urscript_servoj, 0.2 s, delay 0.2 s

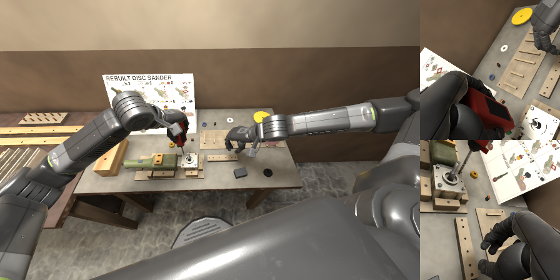R joints 93 71 -123 130 42 -36 46, 357 -221 112, 0 0 -100, 82 57 1, 13, tips 15 33 125, 24 61 126, 7 61 125, -9 41 66, -21 39 59. L joints 61 24 -63 114 51 -81 30, 419 -18 210, 0 0 -100, -69 72 0, 36, tips 15 -21 124, 21 -72 126, 5 -72 125, -12 -71 122, -28 -67 109. Torso joints 358. Base. Head -17 53. Camera 65 -24 641, 56 -18 -81, -30 -95 0
servoj([1.6294, 1.2393, -2.1500, 2.2618, 0.7289, -0.6248, 0.8083]) # right
rq_move(221) # right
set_thumb([0.015, 0.033, 0.125]) # right
set_index([0.024, 0.061, 0.126]) # right
set_middle([0.007, 0.061, 0.125]) # right
set_ring([-0.009, 0.041, 0.066]) # right
set_little([-0.021, 0.039, 0.059]) # right
servoj([1.0629, 0.4249, -1.0918, 1.9819, 0.8826, -1.4053, 0.5235]) # left
rq_move(160) # left
set_thumb([0.015, -0.021, 0.124]) # left
set_index([0.021, -0.072, 0.126]) # left
set_middle([0.005, -0.072, 0.125]) # left
set_ring([-0.012, -0.071, 0.122]) # left
set_little([-0.028, -0.067, 0.109]) # left
set_torso([0.358])
set_base([0.000, 0.000, 0.0000])
set_head([-0.3036, 0.9335])

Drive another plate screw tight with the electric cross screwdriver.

servoj([1.6296, 1.2392, -2.1502, 2.2610, 0.7298, -0.6238, 0.8072]) # right
rq_move(220) # right
servoj([1.0541, 0.4273, -1.0975, 1.9757, 0.8802, -1.3898, 0.5072]) # left
rq_move(199) # left
set_thumb([0.017, -0.058, 0.111]) # left
set_index([0.020, -0.051, 0.119]) # left
set_middle([0.004, -0.060, 0.122]) # left
set_ring([-0.011, -0.065, 0.121]) # left
set_base([0.000, 0.000, 0.0003])
